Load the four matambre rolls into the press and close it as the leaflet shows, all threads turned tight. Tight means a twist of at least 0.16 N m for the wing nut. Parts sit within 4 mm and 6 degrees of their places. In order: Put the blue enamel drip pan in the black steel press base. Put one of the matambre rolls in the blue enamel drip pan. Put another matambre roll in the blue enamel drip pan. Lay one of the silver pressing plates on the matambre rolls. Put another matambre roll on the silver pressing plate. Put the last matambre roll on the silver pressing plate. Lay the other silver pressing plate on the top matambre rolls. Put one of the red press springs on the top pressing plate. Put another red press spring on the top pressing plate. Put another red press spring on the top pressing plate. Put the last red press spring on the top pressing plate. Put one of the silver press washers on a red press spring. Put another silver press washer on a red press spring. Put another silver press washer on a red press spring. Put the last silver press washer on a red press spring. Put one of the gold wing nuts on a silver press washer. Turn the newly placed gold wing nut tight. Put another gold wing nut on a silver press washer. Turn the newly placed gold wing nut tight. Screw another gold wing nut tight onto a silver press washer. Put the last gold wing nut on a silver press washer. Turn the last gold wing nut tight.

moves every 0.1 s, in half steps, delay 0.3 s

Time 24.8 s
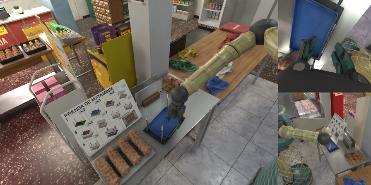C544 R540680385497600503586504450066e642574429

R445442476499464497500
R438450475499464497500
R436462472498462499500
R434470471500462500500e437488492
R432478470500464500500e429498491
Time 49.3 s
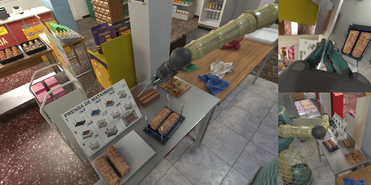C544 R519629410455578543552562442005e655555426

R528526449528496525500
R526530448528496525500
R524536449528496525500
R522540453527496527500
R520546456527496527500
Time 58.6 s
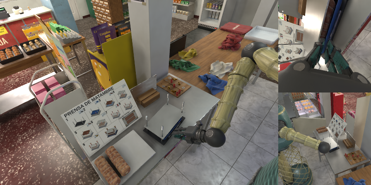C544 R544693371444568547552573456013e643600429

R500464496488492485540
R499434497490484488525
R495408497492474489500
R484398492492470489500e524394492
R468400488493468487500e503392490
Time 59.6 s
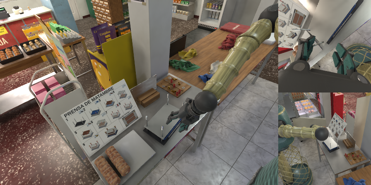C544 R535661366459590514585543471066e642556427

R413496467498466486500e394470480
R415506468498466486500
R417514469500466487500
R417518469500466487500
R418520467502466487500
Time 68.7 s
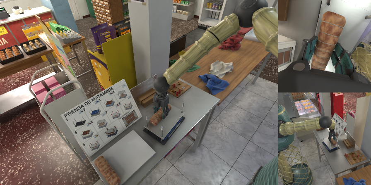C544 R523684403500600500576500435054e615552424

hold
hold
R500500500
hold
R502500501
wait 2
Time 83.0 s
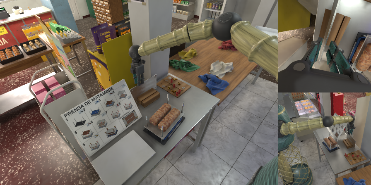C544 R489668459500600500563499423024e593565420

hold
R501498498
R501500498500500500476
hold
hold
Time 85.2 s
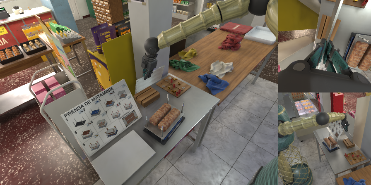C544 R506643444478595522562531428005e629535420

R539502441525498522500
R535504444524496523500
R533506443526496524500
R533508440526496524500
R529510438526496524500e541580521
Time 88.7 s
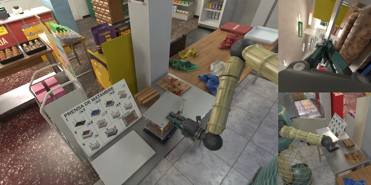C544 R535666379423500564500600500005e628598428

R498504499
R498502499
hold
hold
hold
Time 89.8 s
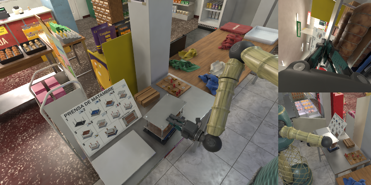C544 R535673379423500564500600500005e626602428

R500508500
hold
hold
hold
hold
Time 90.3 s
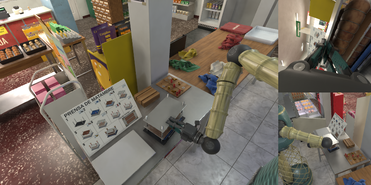C544 R535677379423500564500600500005e625605427

R498496499
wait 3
R499504502504500505500
R499508502508500506500
R498506499
R498502499502500501510
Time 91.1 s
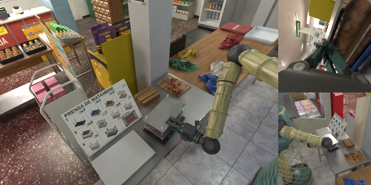C544 R535677379423499564499600501005e625605427

R501496498500500500507
R505494496e509504500
R509500491e518514500
R514504489e525520499
R515506488e525528495
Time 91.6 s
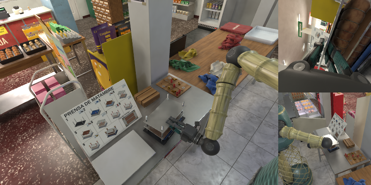C544 R535678379423497564498600502013e625607427

R514510487e522528496
R514512487e523530494
R514510487e526530493
R520506483e535530493
R523502480e528524494
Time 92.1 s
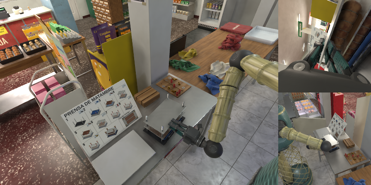C544 R538680376423497564498600502013e632614426

R516500486
hold
hold
hold
R500498496493500492500
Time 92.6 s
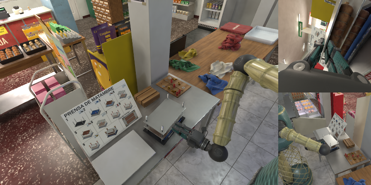C544 R542681373423497564498600502013e637619425

R497498492484500483500
R496498491479500476500
R496498489476500472500
R498498490476500472500
R497498487477500470500
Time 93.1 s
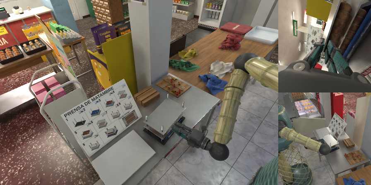C544 R542681372424512563509599492013e638615426

R496496489477500470500
R496498489474500471500
R497498487474500471500e504458506
R499496488476502472500e498456508
R499496488477500470500e495454506
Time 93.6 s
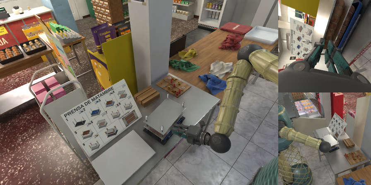C544 R541681369432546557535589471013e639603428

R496498489475500469500
R496498489474500471500
R497494487476500472515
R497476492481502479500
R500456500489504486500
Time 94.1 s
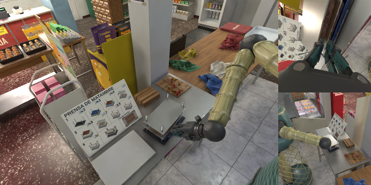C544 R541680366448574543557567453013e638591430

R502430514492506489500e524438501
R504412531493508492500e547430497
R511416553493508492500e571428493
R515432573493508492500e589442489
R516452591491510491500e590458485
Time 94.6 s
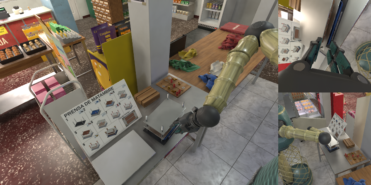C544 R541665368461585536562553443028e642575430

R518472601491512491500e590478485
R518488606491510491500e575490484
R519500604491510491500e565498486
R518508606491512491500e548502489
R520514602489512490500e540506491
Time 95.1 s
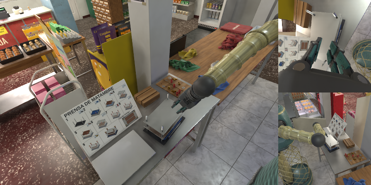C544 R546654393471591531561542433028e666565426

R519520604489512490500
R520524602491512491500
R520526602490512493500
R519528599488510492500
R519530599488510492500e496514503
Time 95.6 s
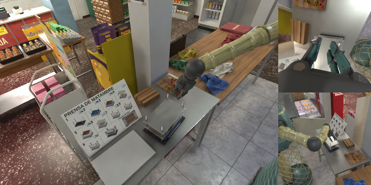C544 R552658422483596524556530423028e676566423

R518530601490512493500e491516504
R519532599490512493500e486516506
R519530599490510493500
R518532597490510493500
R518534597492510494500
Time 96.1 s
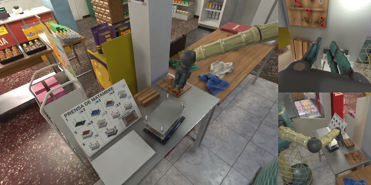C544 R557667450492599514549516414028e674570424

R517536598492510494500
R518536597491508495500
R516540591493508496500
R516544580495508497500
R509544549497504496500
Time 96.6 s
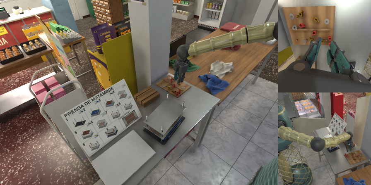C544 R562676478498600503542504409028e664574427

R505540521
R501524503
hold
hold
hold
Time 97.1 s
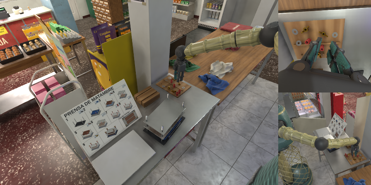C544 R565687490500600500539499408028e656580429

R485502495
R471510490
R466528487
R469544486
R480548490
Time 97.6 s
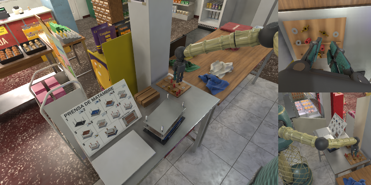C544 R562688489500600500539500408028e654581429

R493540496
R501522498
hold
hold
R498498499500500500472
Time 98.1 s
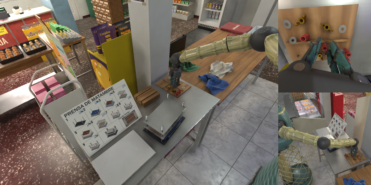C544 R558699488500600500539500408028e648586429

hold
hold
hold
hold
hold
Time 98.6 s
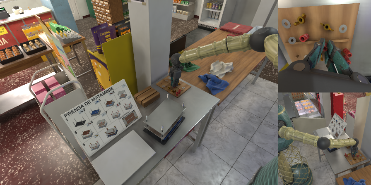C544 R557699488500600500539500408011e648586429

R501476498
R499450497500502500500
R495424488500508500500e526470497
R493412474500514500500
R487412455500520500500
R480420438498522499500
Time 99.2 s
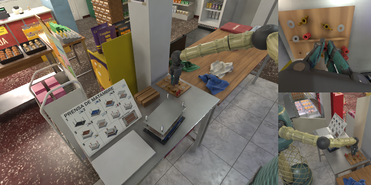C544 R557689487500600500536500407011e651582429

R475432425498522499500
R475442418498524499500
R473450412498526499500
R472456409498526499500
R469460406498528499500
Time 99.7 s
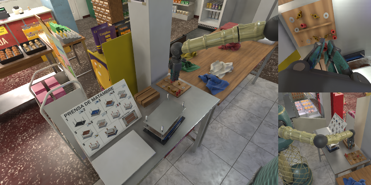C544 R552669470500600501516501401011e658570428

R470464404498528499500
R471468402498528499500e492482498
R471472402498528499500e487488500
R469474401498528499500e478482500
R468476403498528499500
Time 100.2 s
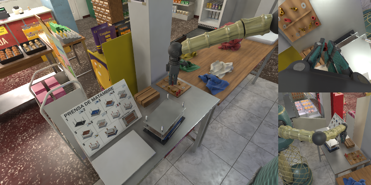C544 R545658444500600501490501400011e658563427

R469478401498530499500
R469478401500530500500
R469480401500528500500
R469482401498526499500e460482500
R469484401497526501500e453486499
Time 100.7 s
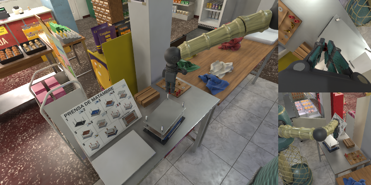C544 R536652417500600501463501407011e651556427

R469486401498526499500e447482498
R469488401500526500500e442480495
R469492401500524500500e434484493
R469498401498522499500
R471510407498522499500
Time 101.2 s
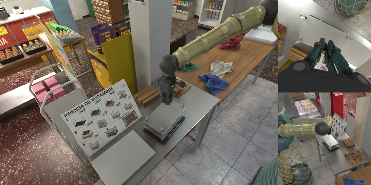C544 R528648390500600501441501419011e636551426

R476528423499518502500
R484538447499512502500
R493538474500508500500
R499532493
R500518500
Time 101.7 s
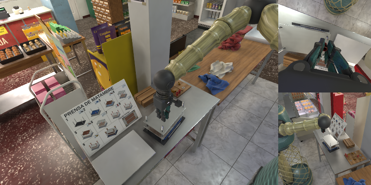C544 R521653368500600500428500431011e618550424

hold
hold
R501500498
R501502498
R503504499
R503508499
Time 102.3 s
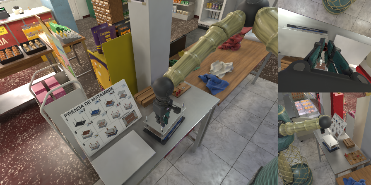C544 R521657367500600500426500432011e616551424

R501510498
R499510497
R498510499
R500510500
R500510500e503514504
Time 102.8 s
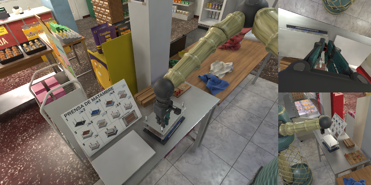C544 R522659367500600500427500432011e615553424

R500510500e503514504
R500510500e499508502
R499508497
R499510497
R500510500
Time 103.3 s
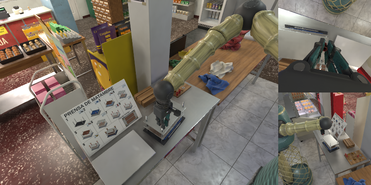C544 R522662367500600500427500432011e615555425

R500510500
R500510500
R500510500
R500510500
R500510500
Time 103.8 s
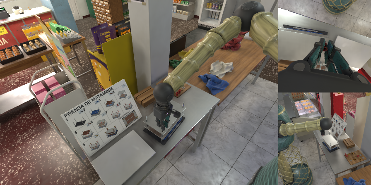C544 R522665367500600500427500432011e614557425

R500510500
R499510497
R499510497
R500510500
R500510500
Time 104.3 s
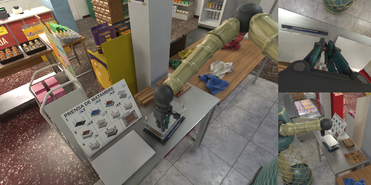C544 R522668367500600500426500432011e613558425

R500510500
R498510499
R499510497
hold
hold
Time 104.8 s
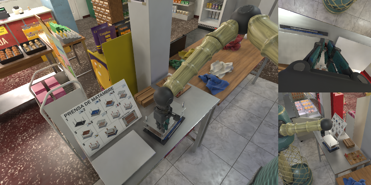C544 R522671367500600500426500432011e612560425

hold
R500500500500500500516
hold
hold
hold
R500486500
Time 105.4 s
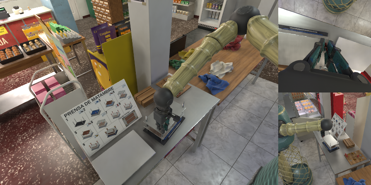C544 R522672367500600500426500432018e612560425

R498462499500496500500
R501438507500490500500
R506420523500484500500e547462501
R513424549500478500500
R521448578498474499500
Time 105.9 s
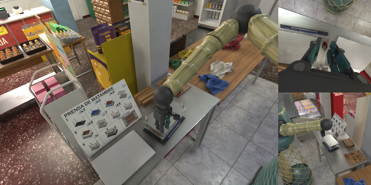C544 R522666367500600500428500430027e615555425

R526476599498474499500
R525494605500472500500
R525504605500470500500
R526510603500468500500e562524507
R527512606502468501500e554528505
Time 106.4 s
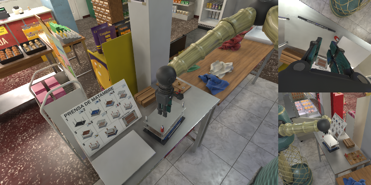C544 R527652386500600500445500416027e634552426

R527514606502468501500
R526512603502466501500
R526512603500466500500
R526512603500466500500
R526512603502464501500
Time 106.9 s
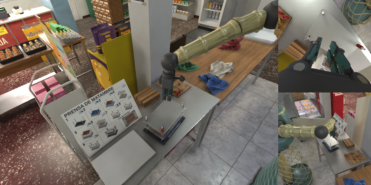C544 R534655416500600499473499404027e649558427

R525512605503464499500
R525512605503466499500
R526514603502466501500e513522502
R526516603502466501500e510528503
R526518603502466501500
